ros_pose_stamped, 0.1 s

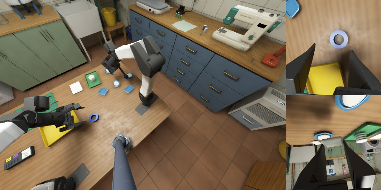R 416 -304 937, 64 15 -75, -24 97 0, 41. L 257 35 966, 6 -43 -90, -81 50 -29, 75. Camera -116 -51 1489, 33 -38 -86, -75 -66 0
right_pose: {position: {x: 0.4156, y: -0.3041, z: 0.9369}, orientation: {x: -0.113, y: 0.930, z: 0.041, w: 0.349}}
right_gripper: {position: 0.0409}
left_pose: {position: {x: 0.2566, y: 0.0349, z: 0.9656}, orientation: {x: 0.454, y: -0.863, z: 0.210, w: 0.074}}
left_gripper: {position: 0.0750}

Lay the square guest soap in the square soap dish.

right_pose: {position: {x: 0.4044, y: -0.2574, z: 0.9402}, orientation: {x: -0.119, y: 0.930, z: 0.045, w: 0.346}}
right_gripper: {position: 0.0378}
left_pose: {position: {x: 0.2565, y: 0.0349, z: 0.9656}, orientation: {x: 0.453, y: -0.863, z: 0.210, w: 0.074}}
